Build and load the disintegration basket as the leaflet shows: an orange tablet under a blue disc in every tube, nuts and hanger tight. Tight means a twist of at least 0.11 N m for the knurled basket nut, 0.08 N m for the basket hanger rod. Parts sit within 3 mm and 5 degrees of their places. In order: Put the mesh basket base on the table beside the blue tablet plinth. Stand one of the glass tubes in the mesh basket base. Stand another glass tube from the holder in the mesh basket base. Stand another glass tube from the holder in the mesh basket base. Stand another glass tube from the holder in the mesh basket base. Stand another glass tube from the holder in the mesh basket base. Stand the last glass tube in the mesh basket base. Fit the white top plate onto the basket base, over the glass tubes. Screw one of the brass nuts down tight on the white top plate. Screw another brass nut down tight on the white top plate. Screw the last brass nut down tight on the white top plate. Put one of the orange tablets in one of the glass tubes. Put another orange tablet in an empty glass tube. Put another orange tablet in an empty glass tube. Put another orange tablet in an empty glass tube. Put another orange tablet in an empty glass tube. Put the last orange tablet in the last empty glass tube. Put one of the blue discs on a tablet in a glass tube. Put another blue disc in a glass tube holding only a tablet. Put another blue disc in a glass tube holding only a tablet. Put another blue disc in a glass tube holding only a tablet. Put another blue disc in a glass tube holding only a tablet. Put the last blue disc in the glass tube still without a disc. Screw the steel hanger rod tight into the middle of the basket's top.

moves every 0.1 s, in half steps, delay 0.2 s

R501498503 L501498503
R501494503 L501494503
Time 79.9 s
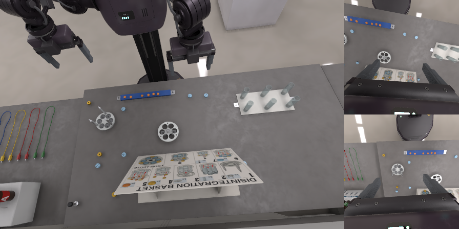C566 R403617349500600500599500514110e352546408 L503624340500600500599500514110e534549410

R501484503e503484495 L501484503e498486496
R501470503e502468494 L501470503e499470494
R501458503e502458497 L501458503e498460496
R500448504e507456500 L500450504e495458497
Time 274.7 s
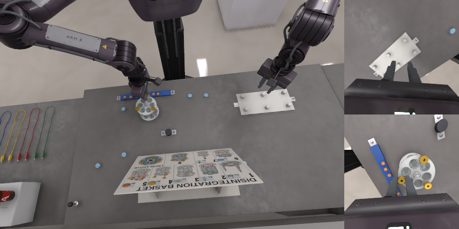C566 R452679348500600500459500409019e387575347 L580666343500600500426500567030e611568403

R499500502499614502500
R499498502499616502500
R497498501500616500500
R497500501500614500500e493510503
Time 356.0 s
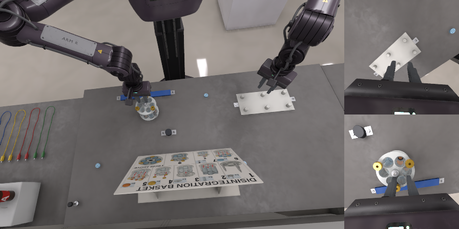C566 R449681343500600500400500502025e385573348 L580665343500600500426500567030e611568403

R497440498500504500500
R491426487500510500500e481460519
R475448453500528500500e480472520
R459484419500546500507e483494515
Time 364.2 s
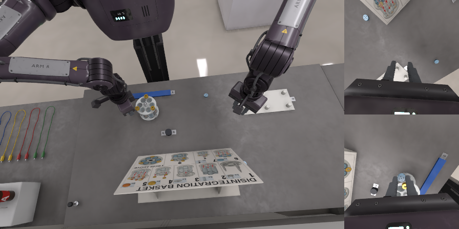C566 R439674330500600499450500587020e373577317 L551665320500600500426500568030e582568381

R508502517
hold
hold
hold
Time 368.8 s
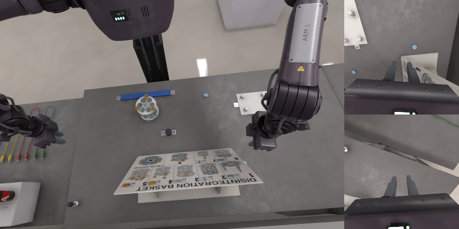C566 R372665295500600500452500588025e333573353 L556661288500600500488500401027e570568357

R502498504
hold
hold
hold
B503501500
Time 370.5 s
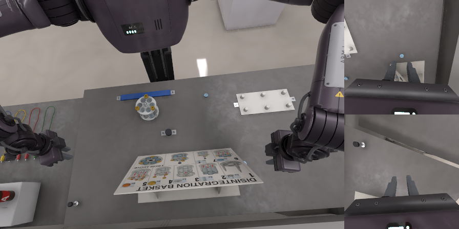C566 R383665280500600499452501588025e344573337 L567660273500600500488500401027e582568341

hold
hold
hold
hold
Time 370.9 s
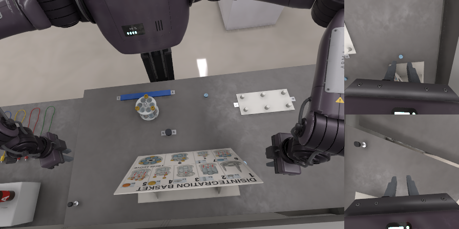C566 R384665278500600500452500588025e344573336 L568661271500600501488501401027e582568341

L499512502
L500530500
L502554501
L501574503
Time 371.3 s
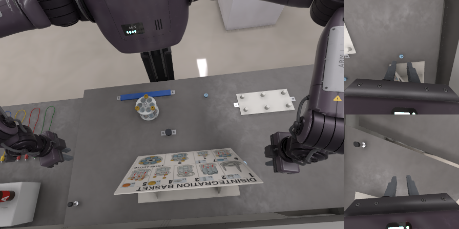C566 R384665279500600500452500588025e344573336 L567664272500600500488500401027e581570340

L498584503
L498580503
L498558503
L498534503
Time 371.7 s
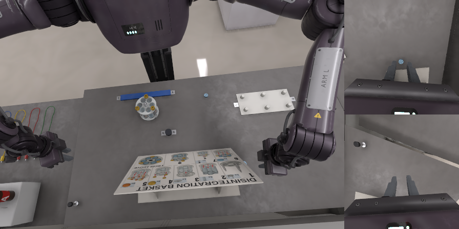C566 R384665278500600500452500588025e344573337 L567680272500600501488501401027e580576338

L495518504499500509500
L491512504500500519500
L485514505503500533500
L480518506505500541500
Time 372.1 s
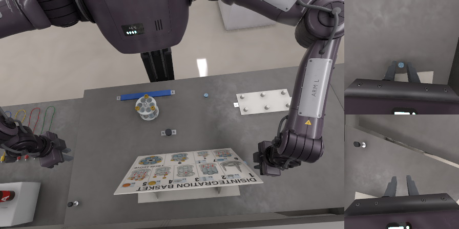C566 R384665279500600500452500588025e344573337 L566688272493600501488500401027e579582337

L481514504504500535500
L486508503503500525500
L493502503501500513500
hold
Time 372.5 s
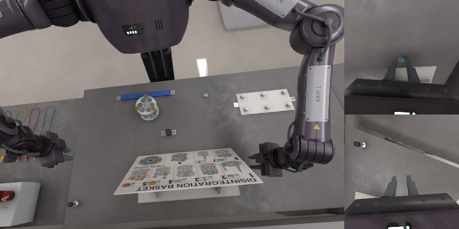C566 R384665278500600500452500588025e344573337 L562691272469595504488500401027e578586336

hold
hold
hold
hold
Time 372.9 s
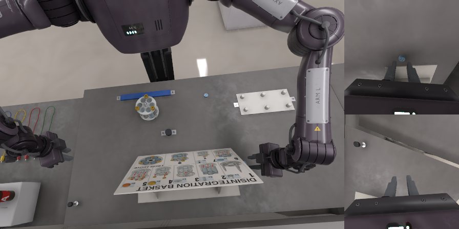C566 R384665279500600500452500588025e344573337 L562691272466594504488500401027e577587336

L501500503
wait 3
L498510503
L492522505
L488530504
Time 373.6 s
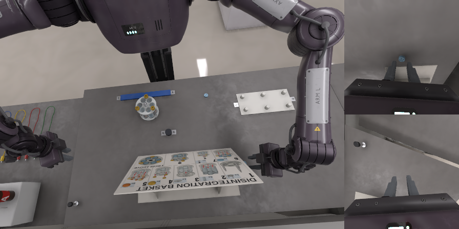C566 R384665279500600500452500588025e344573337 L562692272466594504488500401027e577588335

L486532503
L489528502
L492520505500500500491
hold
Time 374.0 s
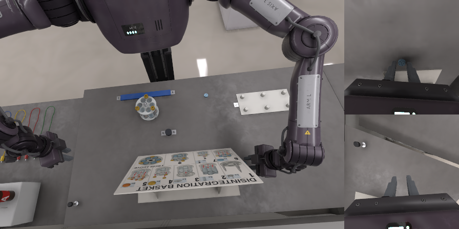C566 R384665278500600500452500588025e344573337 L559698272466594505488500401027e575591334

L500502504
hold
L501498503
hold
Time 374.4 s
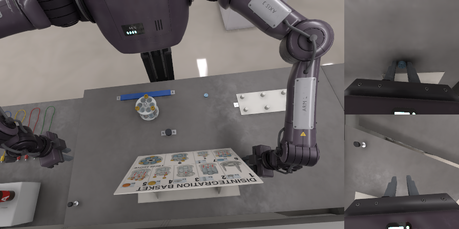C566 R384665279500600500452500588025e344573337 L559701273466594505488500401020e574593334

L502498501500500500497
L509494501
L521492501
L533492500
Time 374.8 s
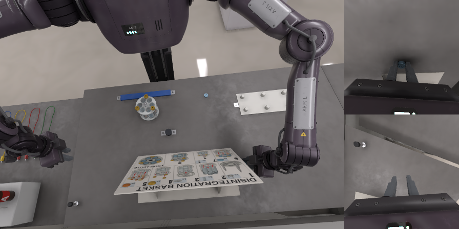C566 R384665278500600500452500588025e344573337 L560700272466594505488501401019e574593333

L539498499
L529502499
L513506501500500500513
L505504503
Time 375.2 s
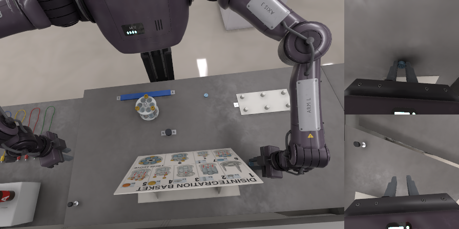C566 R384665279500600500452500588025e344573337 L566700272466594505488500401019e573593332

hold
hold
hold
hold
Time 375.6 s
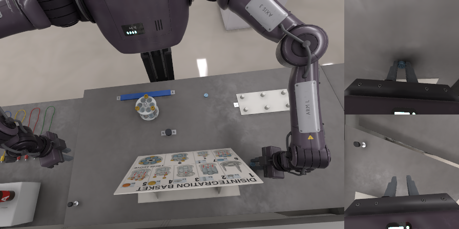C566 R384665279500600500452500588025e344573337 L567701272466594505488501401032e571594332

L501496503
L505482503
L508468503498500496500e514474504
L502464504497500475500e524456515
L497462505495500452500
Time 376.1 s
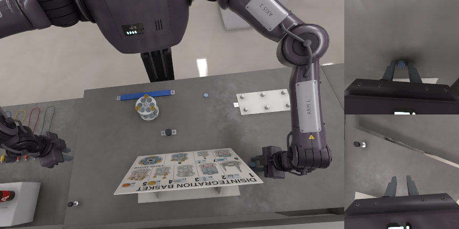C566 R384665278500600500452500588025e344573337 L568698271467594504488500401032e574591333

L493466503493500455500
L493478503494500468500
L498492503499500483500
hold
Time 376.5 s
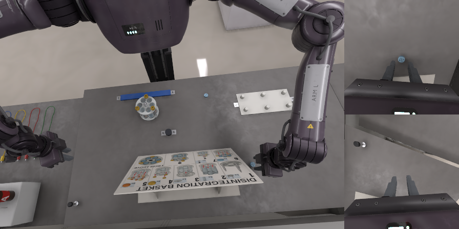C566 R384665279500600500452500588025e344573337 L568691272495600500488499401032e578583336

hold
L501498503500500500500
hold
L495498504
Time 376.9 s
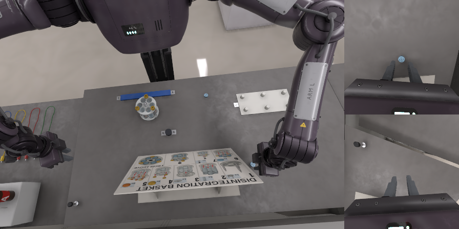C566 R384665278500600500452500588025e344573337 L568691271500600500488500401032e578582335

L491500504
L493500503
hold
hold
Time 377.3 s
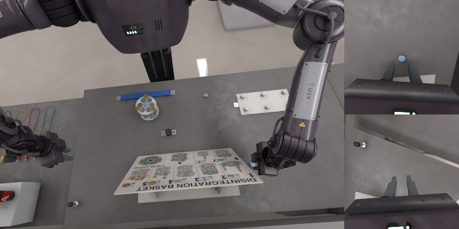C566 R384665279500600500452500588025e344573337 L566691272500600500488500401032e577582335

L501508503
L500520504
L500534504
L499542502
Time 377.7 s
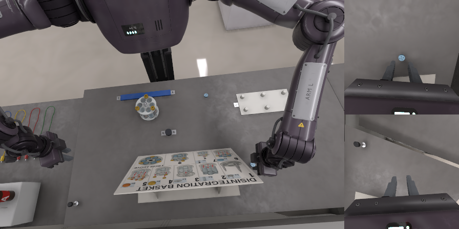C566 R384665278500600500452500588025e344573337 L566691272500600500488500401032e577583335

L500534500
L501520503
L500508504
L501500503
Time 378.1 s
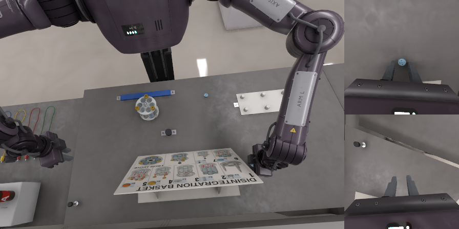C566 R384665278500600500452500588025e344573337 L566700272500600500488500401032e575588333

hold
L501498503500500500485
hold
hold
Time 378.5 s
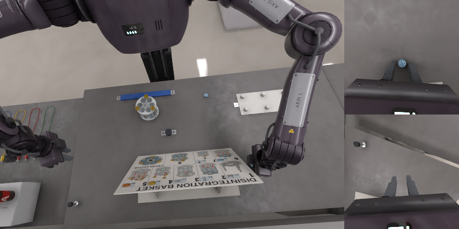C566 R384665279500600500452500588025e344573337 L566701272500600500488500401032e575588333

hold
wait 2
L499498502500500500497
hold
hold
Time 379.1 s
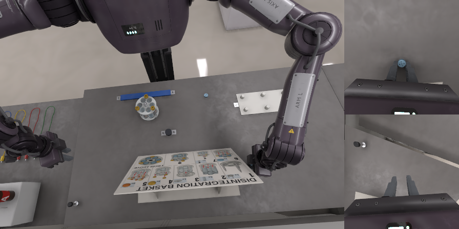C566 R384665278500600500452500588025e344573337 L566701272500600500488500401020e575588333

hold
L501484503
L501464503
L502432501
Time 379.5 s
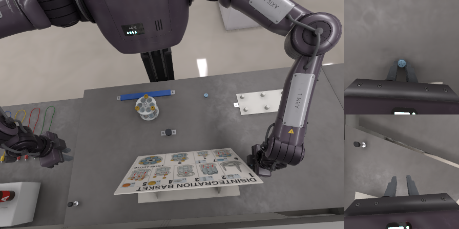C566 R384665278500600500452500588025e344573337 L566699272500600500488500401019e575588333

L502406504e516448515
L501390503
L500382504
L498380503
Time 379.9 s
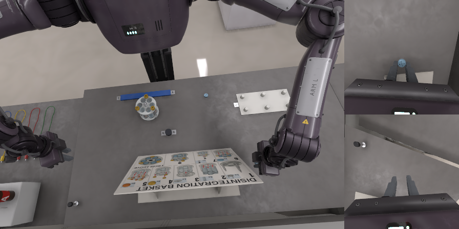C566 R384665279500600500452500588025e344573337 L566680272500600500488500401019e580577337

L489386507500502500500e504448512
L455424526500506500500e501452510
L419464546502510501500e498468506
L399492554502512501500
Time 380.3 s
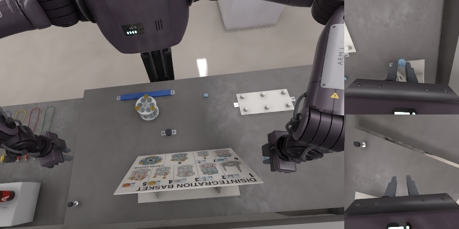C566 R384665278500600500452500588025e344572336 L562657274500600499486499401019e582566342

L394504556500514500500
L395510557500514500500
L394510558502514501500
L394510558502514501500e470498465
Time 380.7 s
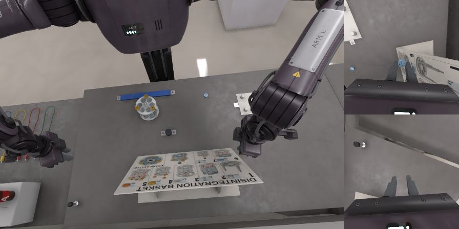C566 R384665279500600500452500588025e344573336 L539657286501600499476499403019e582565342

L394510556500514500500e459480457
L394508556500512500500e450480452
L395508557502512501500e448494451
L397510558501514503500e439504450
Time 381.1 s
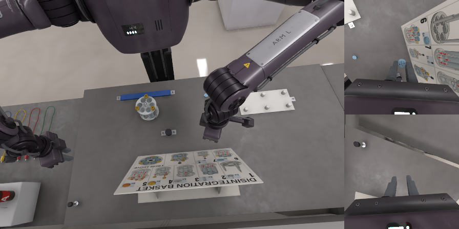C566 R384665278500600500452500588025e344573336 L515660298501600500466500406019e573562333

L397508558501514503500
L395508557500514500500
L398508556500514500500
L402508554502512501500
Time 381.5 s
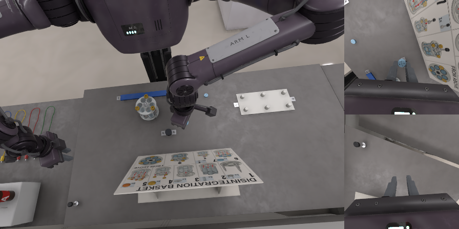C566 R384665278500600500452500588025e344573336 L491662311501600500456500410019e557564321

L412506549499512502500
L437504536499508502500e432504480
L464502522500504500500e454490490
L485502512e479488496
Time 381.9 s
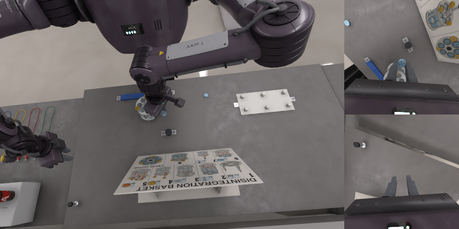C566 R383665278500600500452500588025e344573336 L472663321500600500449500414019e539566314

L497500505501502503500
hold
hold
B499500500
